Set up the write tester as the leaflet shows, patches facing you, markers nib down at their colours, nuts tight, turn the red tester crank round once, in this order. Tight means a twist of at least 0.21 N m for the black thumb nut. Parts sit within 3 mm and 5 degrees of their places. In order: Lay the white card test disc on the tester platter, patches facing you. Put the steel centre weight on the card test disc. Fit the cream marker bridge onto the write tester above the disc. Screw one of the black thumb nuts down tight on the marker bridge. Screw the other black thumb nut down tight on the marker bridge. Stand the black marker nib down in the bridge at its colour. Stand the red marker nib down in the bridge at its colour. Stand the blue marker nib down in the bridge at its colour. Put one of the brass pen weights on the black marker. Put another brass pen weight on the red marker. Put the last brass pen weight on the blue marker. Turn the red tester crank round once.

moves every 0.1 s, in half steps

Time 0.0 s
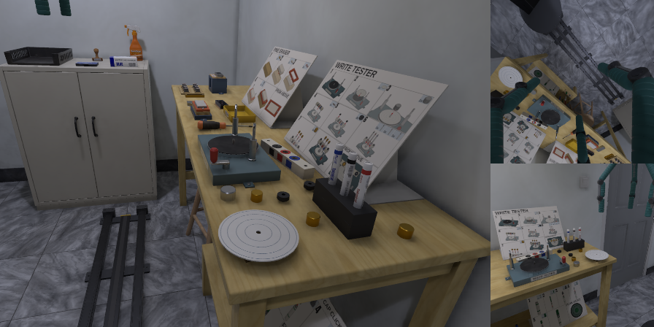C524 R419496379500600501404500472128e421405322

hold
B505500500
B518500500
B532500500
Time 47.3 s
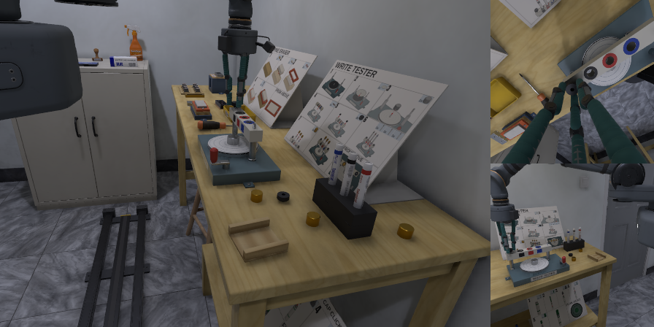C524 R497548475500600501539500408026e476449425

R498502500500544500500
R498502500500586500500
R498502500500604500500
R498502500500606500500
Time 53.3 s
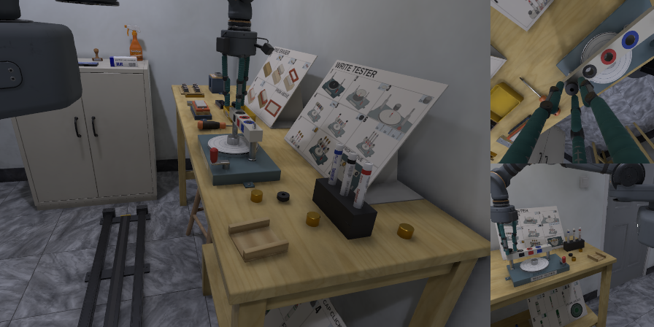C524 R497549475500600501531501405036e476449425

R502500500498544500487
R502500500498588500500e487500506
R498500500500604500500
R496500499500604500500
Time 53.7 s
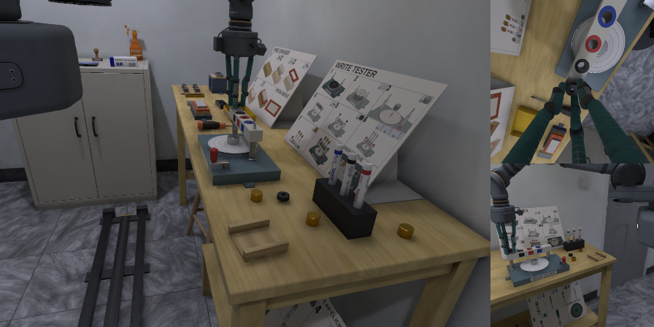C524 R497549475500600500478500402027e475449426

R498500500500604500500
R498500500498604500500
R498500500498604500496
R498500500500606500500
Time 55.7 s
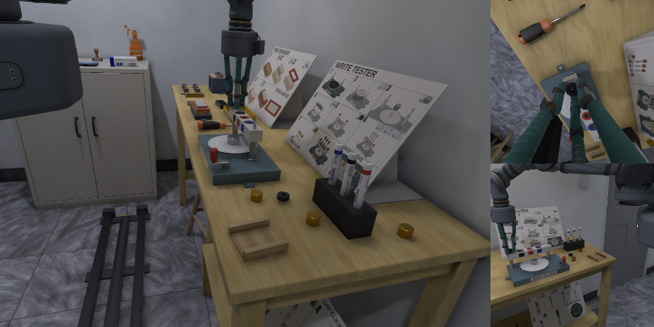C524 R497549475500600501588499548026e467456427

R498498502498604500500
R498498502498604500500
R498498502500604500500
R498498500500588500510e494520499
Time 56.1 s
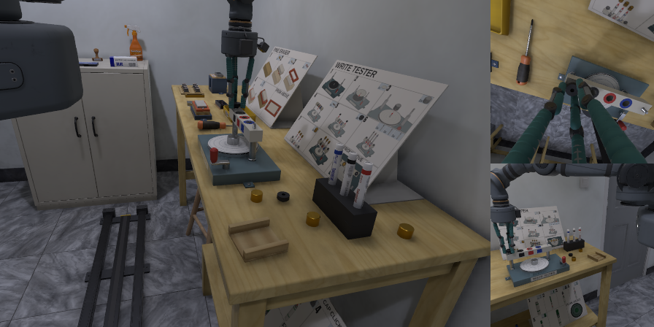C524 R498549475500600500595500470026e466460427

R498498500500514500500
R498500500500432500500
R502500500500396500500
R504500501500390500500
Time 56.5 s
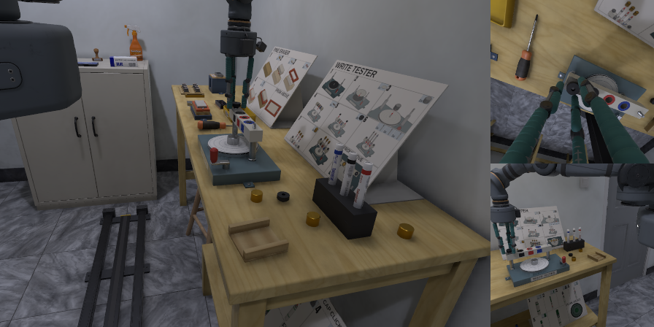C524 R497549475500600500600500498036e466459427

R500500500502390500500
R498500500502390500500
R500498500500392500500
R502500500500392500500
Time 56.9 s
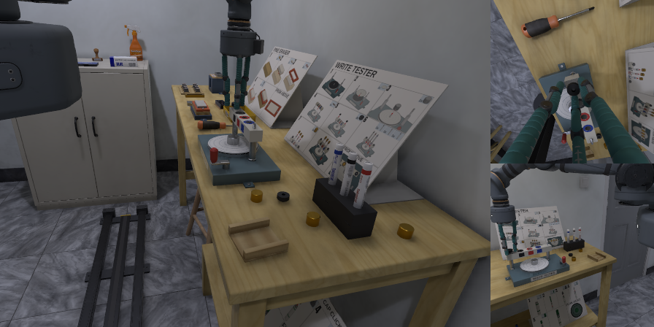C524 R497549475501600500560499580036e468454427

R502500500500390502500
R500500500500390502500
R500500500502390500500
R500500500502390500500
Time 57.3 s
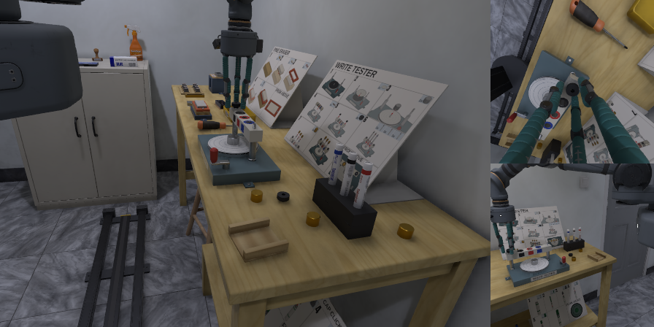C524 R497549475501600500491500600036e469452428

R500500500500390502500
R500500500500392502500
R502500500500392500500
R500498500500390500500
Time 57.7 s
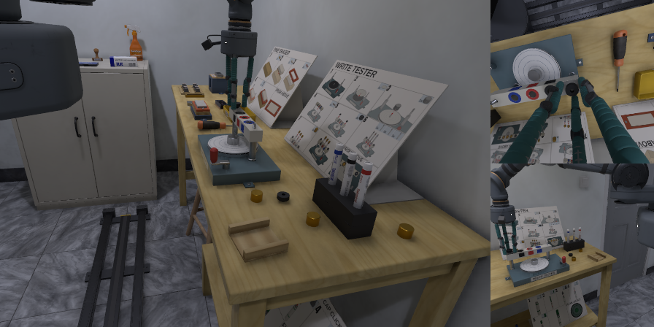C524 R497549475501600500420500560036e471450427

R498498500500390502500
R500502498500392502500e504500499
R502502498502392502500
R498500500502392500500
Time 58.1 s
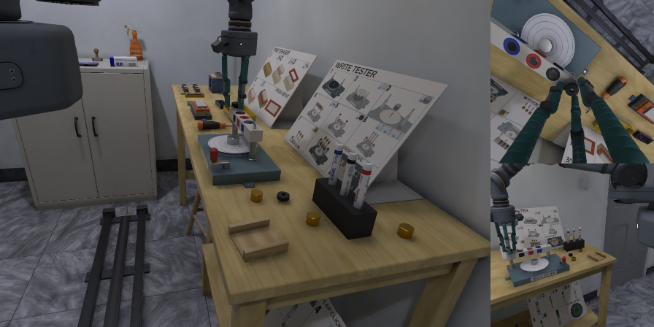C524 R497549475500600500402500481036e473449427

R500498500500390500500
R500500500500390500500
R502500500500390500500
R500500500500390500500
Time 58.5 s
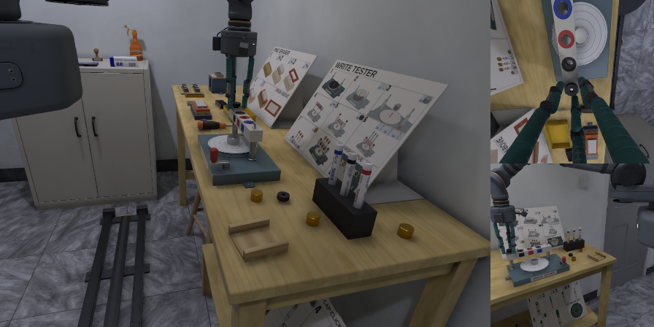C524 R497549475501600500449501414036e474449426

R500500500500390502500
R500500500500392502500
R500500500500390500500
R500500500500398500500
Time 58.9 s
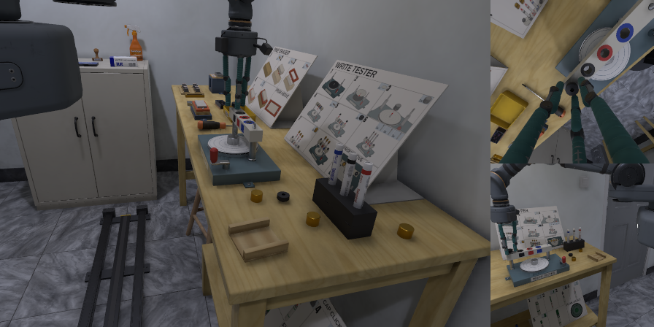C524 R497549475500600500529500404036e476449426

R500500500500436500500
hold
hold
R500500500500500500500
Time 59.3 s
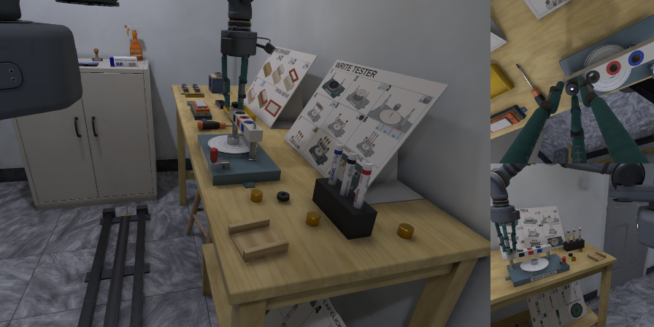C524 R497549475501600500555500417036e476449425

hold
hold
R500500500500548500487
R500500500500594500500
R498500502500608500500
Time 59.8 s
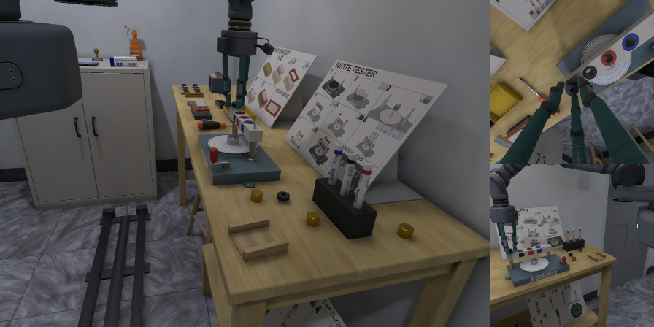C524 R497549475500600500523500403032e476449426

R498500502500608500500
R498500500500610500500
R498500500500610500500
R498500500500610500496
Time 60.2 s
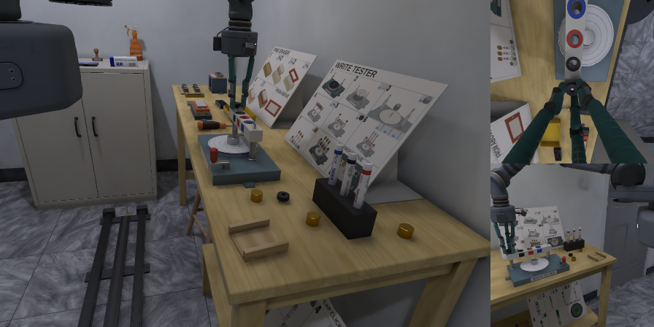C524 R497549475500600501443501418026e475449426

R498500500500610500500
R498500500500610500500
R498500500500608500500e485504505
R498500500500610500500
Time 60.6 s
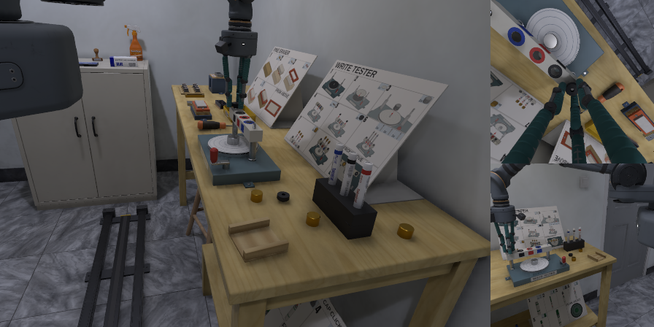C524 R497549475500600501401500487026e473449427

R498500500498610500500
R498500500500610500500
R498500500500608500500
R498498500500608500500
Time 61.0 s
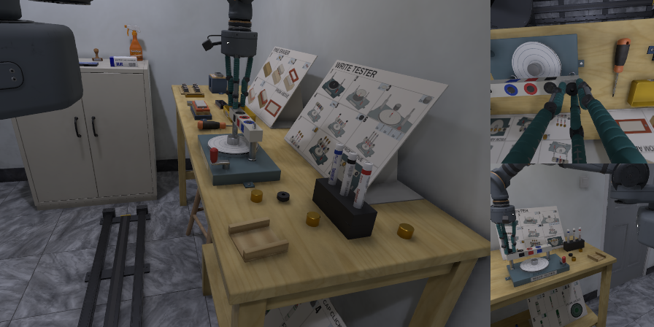C524 R497549475500600500424500565026e471451427

R498498500500610500500
R498498500500610500500
R498498500500608500500
R498498500500608500500
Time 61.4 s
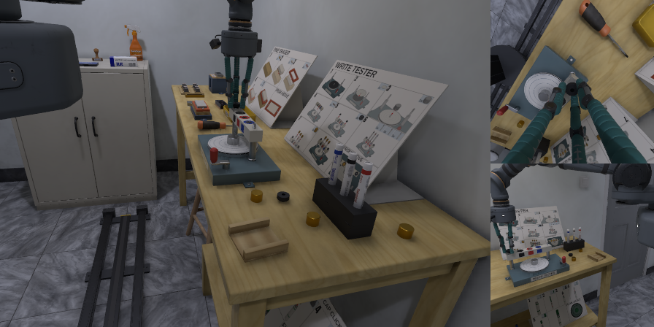C524 R497549475500600501497499600026e469452427

R498498500498610500500e491518502
R498498500498610500500
R498498500500612500500
R498498500500610500500
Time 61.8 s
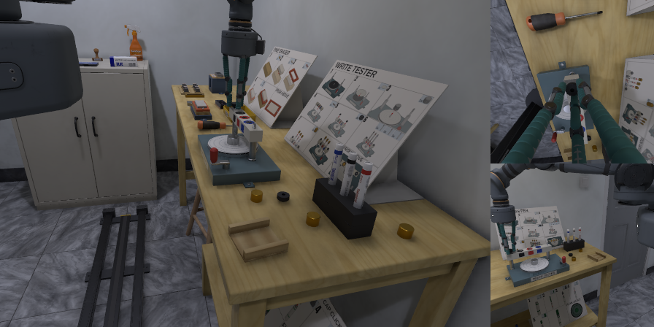C524 R497549475500600500573500569026e467455427

R498498500500610500500
R498498502498608500500
R498498502498608500500e490520498
R498498502500610500500
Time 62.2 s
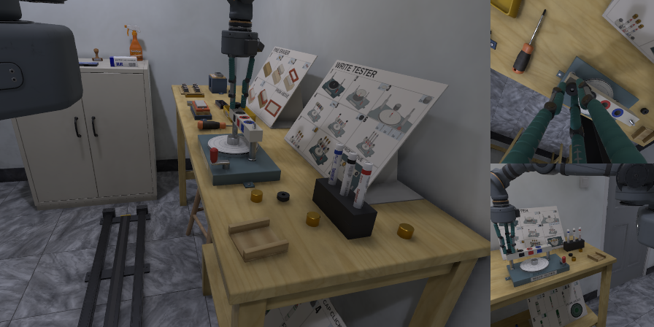C524 R498549475500600500600500492026e466459427

R498498500500596500510
R498498500500518500500
R498498500500434500500
R502500500500396500500
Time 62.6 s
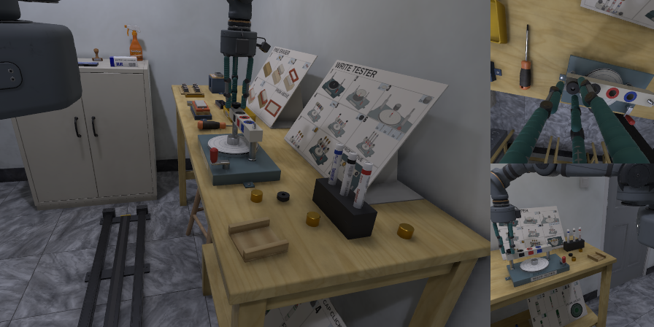C524 R497548475500600500597500477036e465459427

R502500500500390500500
R500500500502390500500
R500500500502390500500e502490498
R500500498500390500500
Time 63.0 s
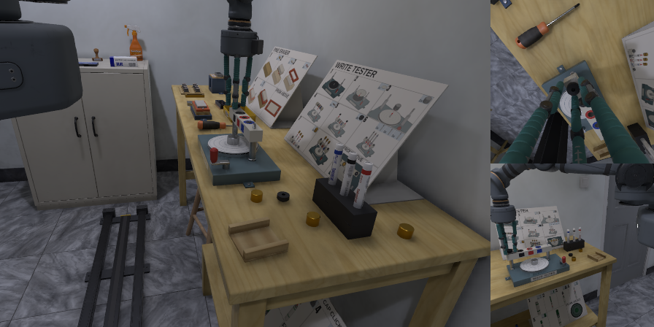C524 R497549475500600501582499557036e467456427

R500500500500390500500
R502500500500392500500
R502500500500390502500
R500500500500390502500
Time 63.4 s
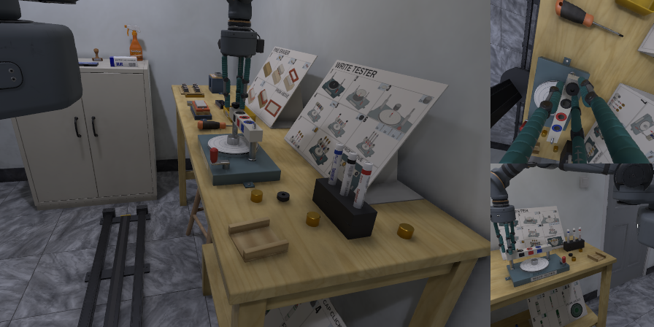C524 R497549475501600500511500599036e469453428

R500500500502392502500
R500500500502392500500
R500500500500392500500
R500500500500390500500
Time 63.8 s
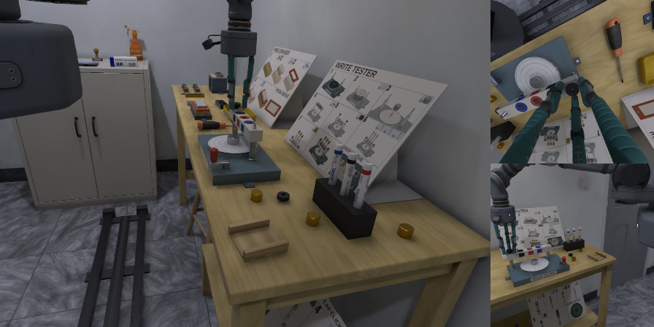C524 R497549475501600500435500576036e470451428

R500500500500390502500
R500498500500390502500
R500500500500392502500
R500500500502390500500
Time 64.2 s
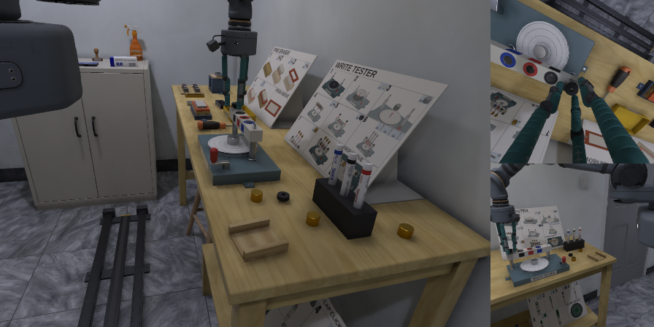C524 R497548475500600500400500502036e473450427

R500500500502390500500
R500500500500390502500
R500500500500392502500
R500500500500390500500
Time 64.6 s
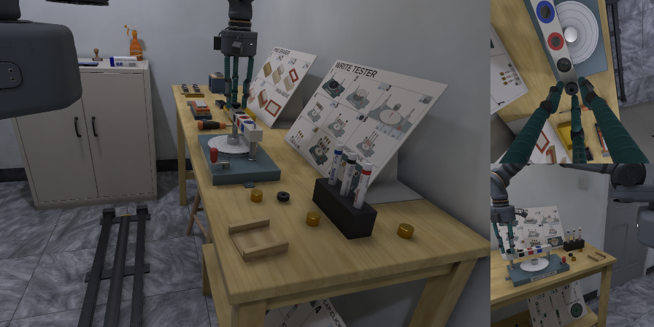C524 R497549475500600500432500427036e475449426

R500500500500390500500
R500500500500392500500
R500500498500392500500
R500500500500390502500
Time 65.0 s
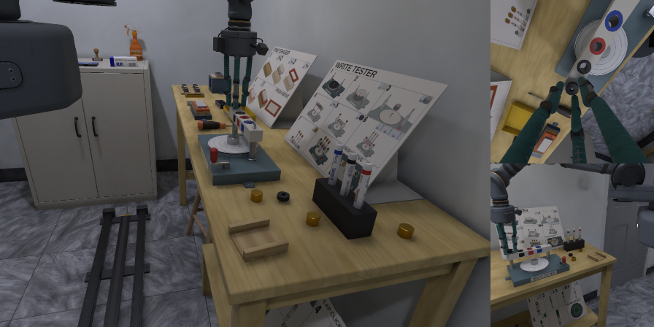C524 R497549475501600500509500400036e476449426

R500500500500398502500
R500500500502438500500
R500500500502478500500
hold
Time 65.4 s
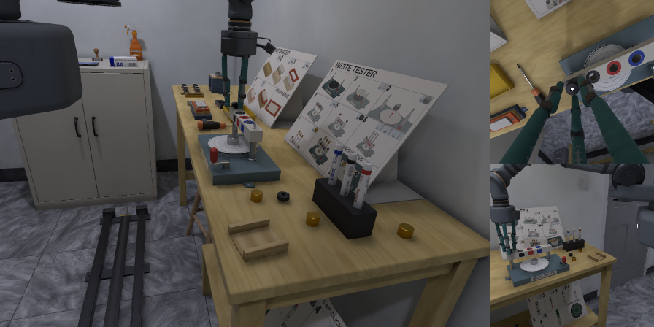C524 R497549475500600501556500417036e477449425

hold
R500500500498548500487
R500500500498594500500
R500500500500610500500
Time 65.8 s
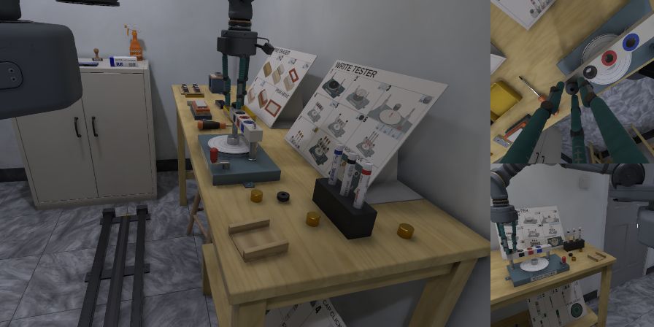C524 R497549475500600500524500403032e476450425

R500500500500610498500e489494506
R498500500500610500500
R498500500500610500500
R498500500498610500496
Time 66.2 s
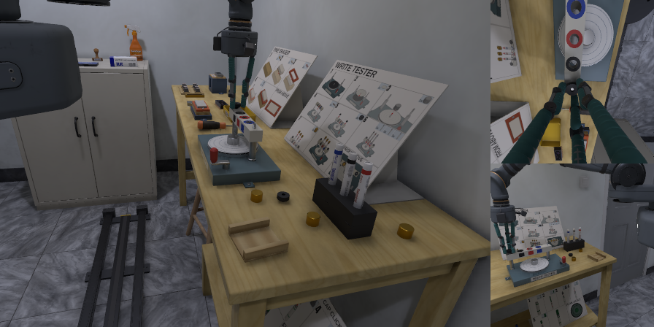C524 R497549475500600501443501418027e475449426

R498500500498610500500
R498500500500608500500
R498500500500608500500
R498500500500610500500
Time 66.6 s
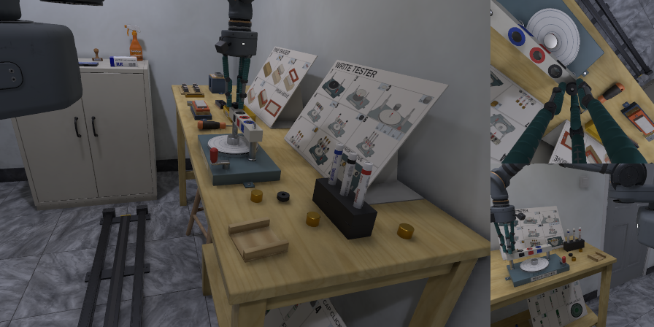C524 R497549475500600500401500487027e473449427

R498500500500608500500
R498500500500610500500
R498500500500610500500e485512503
R498500500500608500500
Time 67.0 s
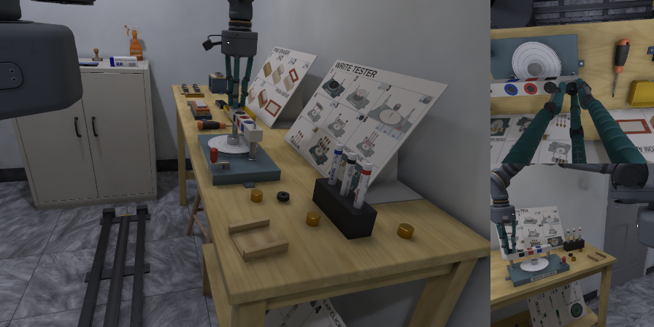C524 R497549475500600500424500565026e471451427

R498500500500610500500
R498500500500610500500
R498498500498608500500
R498498500498608500500
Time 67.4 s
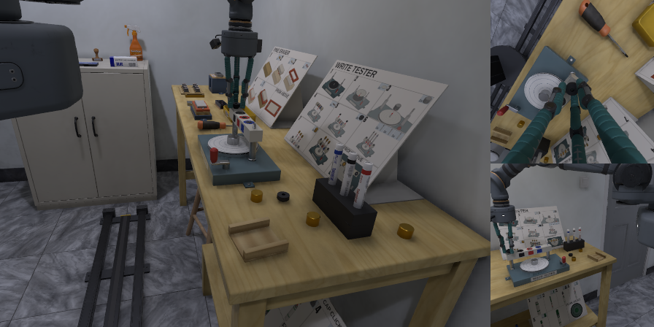C524 R497549475500600500497500600026e469453427

R498498500500610500500
R498498500500610500500
R498498502500608500500
R498498502498608500500
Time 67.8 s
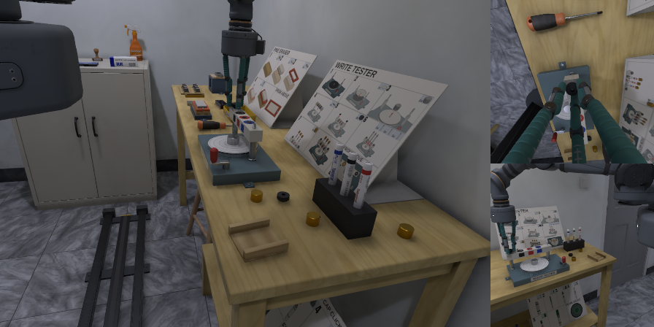C524 R497549475500600501573500569026e468455427

R498498502498610500500
R498498500500608498500
R498498500500610498500e486520497
R498498500500610500500
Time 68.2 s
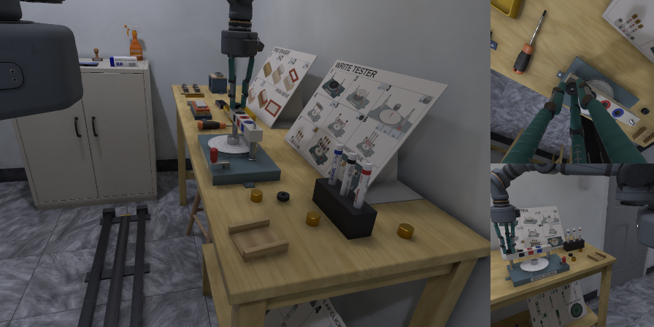C524 R497549475500600501600500492026e465459427

R498498502500594500510
R498498502500516500509
R498498500500432500500
R500500500500396500500
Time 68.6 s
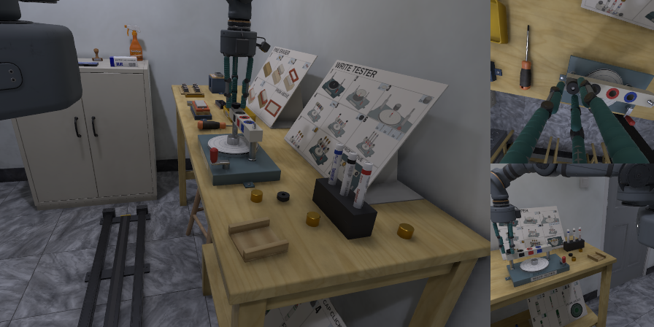C524 R497549475500600501598500478036e465459427

R502500500500390500500
R502500500500390500500
R500500500500390500500
R500500500500390502500
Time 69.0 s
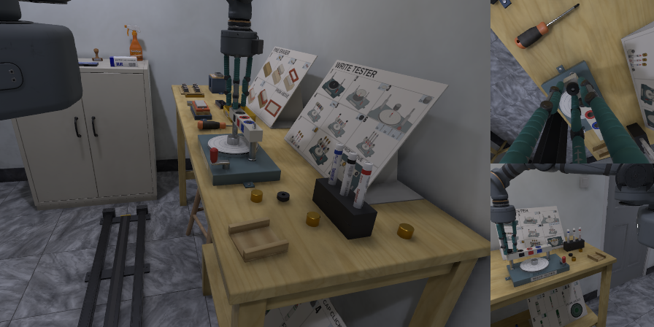C524 R497549475501600500582499558036e467456427

R500500500500390502500
R502500498502390500500
R500500498502392500500
R498498500500392500500
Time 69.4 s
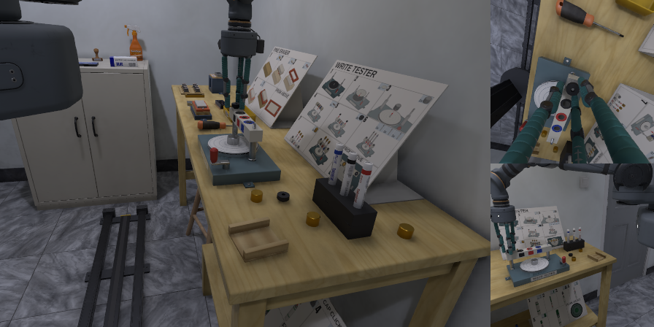C524 R497549475501600501511499599036e469452427

R500500500500392500500
R502500500500390502500
R502500500500390502500
R500500500500390502500
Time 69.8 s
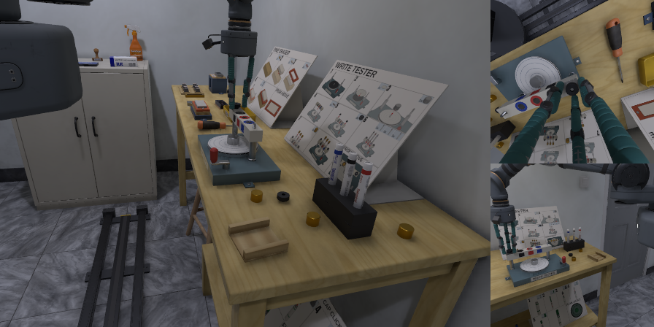C524 R497549475500600500434500575036e471451427

R500500500500392500500
R500500500502392500500
R500500500502392502500
R500500500500390502500
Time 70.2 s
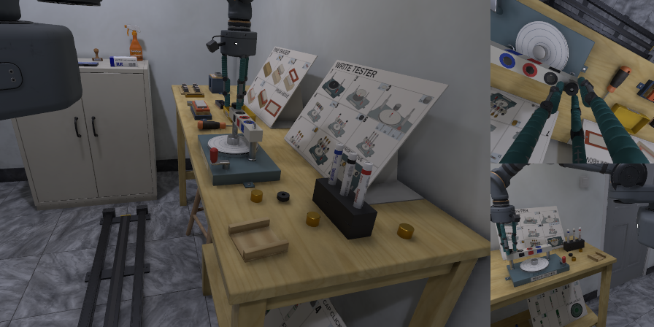C524 R497549475500600501400500502036e473449427

R500500500500390500500
R500500500500390500500
R500500500500390500500
R500500500500392502500
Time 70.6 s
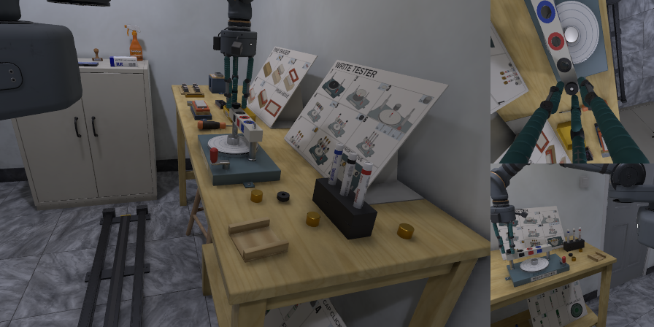C524 R497549475501600500433501426036e475449426

R500500500500392502500e500502500
R500500500500392500500
R498500502500398500500
R500500500500438500500
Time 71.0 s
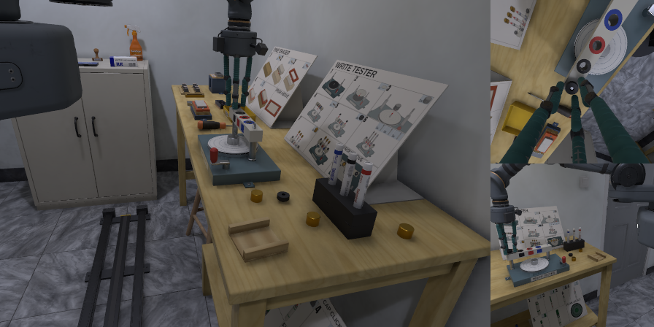C524 R497549475500600500507500400036e475449426

R502500498500478500500
hold
hold
R500500500500544500464
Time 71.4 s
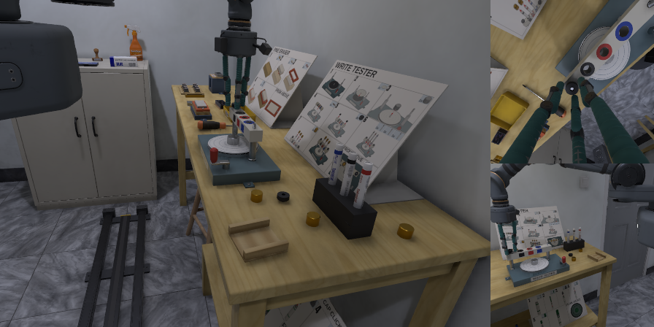C524 R497549475501600500517500401036e475449426

R500500500500588500500
R500500500500602500500
R498500500500602500500
R498500500500600500500
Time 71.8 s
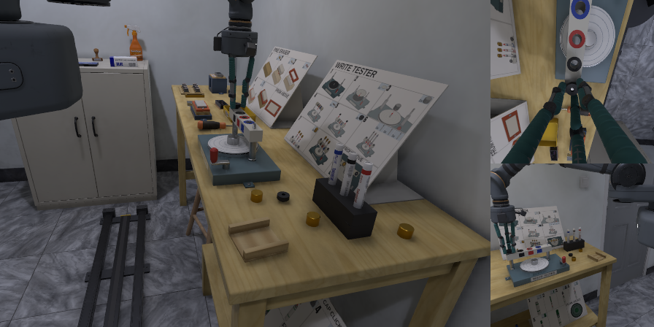C524 R497549475500600500448501415027e474449426

R498500500500600500500
R498500500500600500500
R498500500500602500500
R498500500500602500500
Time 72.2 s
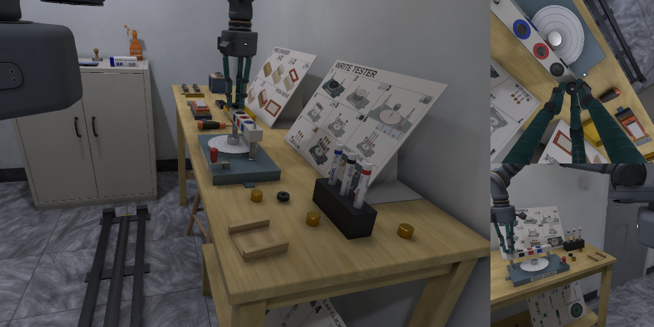C524 R497549475500600501403500475026e473449427

R498500500498602500500
R498498500498602500500
R498498500500602500500
R498498500500602500500
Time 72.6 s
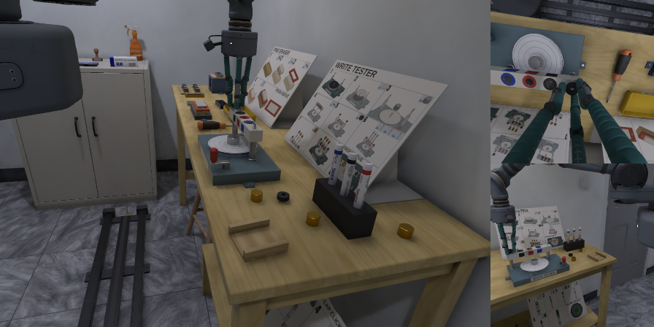C524 R497549475500600500413500550026e472450427

R498498500500602500500
R498498500500602500500e486512501
R498498500500602500500
R498498500498602500500
